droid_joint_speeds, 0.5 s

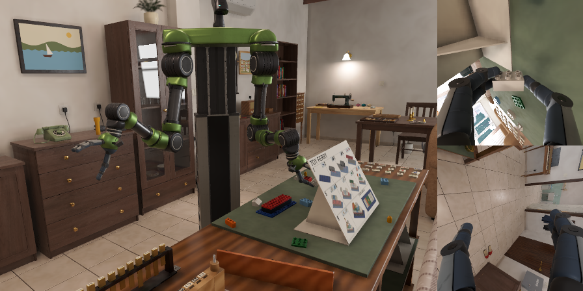R joints 44 7 120 0 -109 1, 467 -593 1055, 61 -60 -52, 36 -38 85, 126, tips 0 -75 146, 12 74 147, -12 74 147. L joints 7 -18 118 -15 -102 32, 399 364 883, 44 61 -67, -61 -34 -71, 39, tips 0 28 144, 12 -25 146, -12 -31 147. Torso joints 682. Base. Camera 1687 -310 1350, -96 17 -20, 18 98 -3

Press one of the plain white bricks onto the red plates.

[0.00, 0.00, 0.00, 0.00, 0.00, 0.00, 0.00, 0.000, 0.000, 0.000, 0.000, 0.000, 0.000, 0.000, 0.000, 0.000, -0.18, 0.00, -0.07, -0.68, -0.13, -1.15, 0.81, 0.000, 0.000, 0.000, 0.000, 0.000, 0.000, 0.000, 0.000, 0.000, 0.000, 0.000, 0.000, 0.000]
